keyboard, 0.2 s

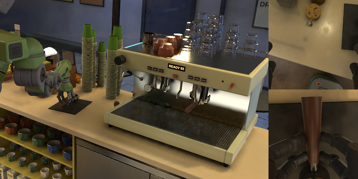R -396 858 2004, 3 100 9, -94 0 35, 17, tips 18 -16 145, 18 16 146, -18 15 146, -18 -15 146. L -654 647 1984, 13 88 45, 96 0 -27, 126, tips 18 74 147, 18 -74 147, -18 -74 147, -18 74 147. Camera 901, 2 35 94, 100 -6 0

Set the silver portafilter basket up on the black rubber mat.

R> f10 s1 x14
